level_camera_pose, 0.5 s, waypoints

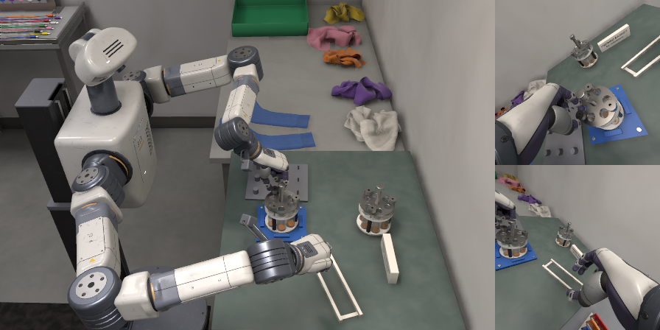R 93 887 704, 1 95 31, 84 -18 51, 38, tips 14 20 125, 24 73 125, 6 73 125, -10 40 66, -22 39 60. L 38 957 1023, 0 100 0, -99 0 -17, 3, tips 6 -34 125, 24 -59 126, 7 -45 71, -10 -41 64, -22 -40 58. Camera 1069, -3 65 76, 100 4 0
R523722426501595531584482551038t500500500i500500500m500500500r500500500l500500500 L510739506500600500401500483003t500500500i500500500m500500500r500500500l500500500

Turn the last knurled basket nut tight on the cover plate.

Rm500501500l501501499 L510739506500600500401500483006t497503500i503497500m500500499
